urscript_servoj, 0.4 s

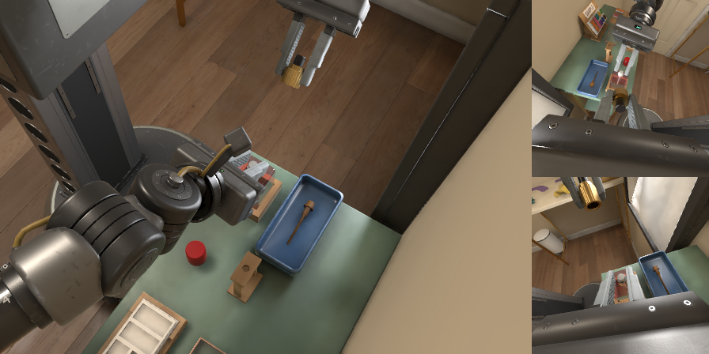R joints 85 50 -92 133 -36 -2 -96, 414 -82 967, 8 78 -62, 99 -10 0, 20. L joints 99 42 -93 134 -38 -1 -79, 406 37 1039, 6 -77 -64, -100 -8 1, 26. Torso joints 695. Camera 592 -389 1597, -21 42 -88, 85 53 5
servoj([1.4749, 0.8812, -1.6007, 2.3156, -0.6275, -0.0400, -1.6824]) # right
rq_move(208) # right
servoj([1.7329, 0.7267, -1.6207, 2.3463, -0.6604, -0.0106, -1.3848]) # left
rq_move(194) # left
set_torso([0.695])

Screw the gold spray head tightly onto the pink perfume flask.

servoj([1.4792, 0.8976, -1.5981, 2.3220, -0.6298, -0.0288, -1.6840]) # right
rq_move(193) # right
servoj([1.7473, 0.7064, -1.6232, 2.3504, -0.6761, -0.0308, -1.3477]) # left
rq_move(217) # left
